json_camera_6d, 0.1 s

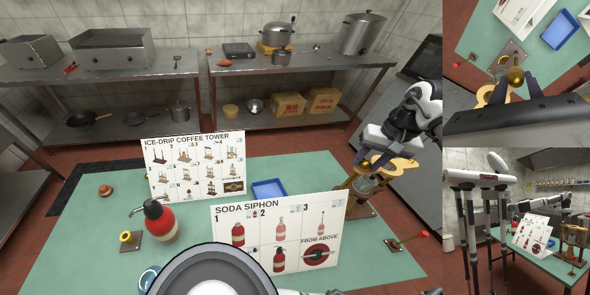R 440 50 510, 0 70 72, -88 -34 33, 38. Base. Head -7 46. Camera 1475, 0 -70 -72
{"arm": {"position": [0.440, 0.050, 0.510], "rotation": [-0.474, 0.633, -0.612, -0.880, -0.340, 0.331], "gripper": 0.038}, "base": [0.000, 0.000, 0.000], "head": [-0.122, 0.799]}

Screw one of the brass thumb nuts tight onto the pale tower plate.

{"arm": {"position": [0.440, 0.050, 0.510], "rotation": [-0.475, 0.632, -0.612, -0.880, -0.341, 0.332], "gripper": 0.000}, "base": [0.000, 0.000, 0.000], "head": [-0.124, 0.798]}
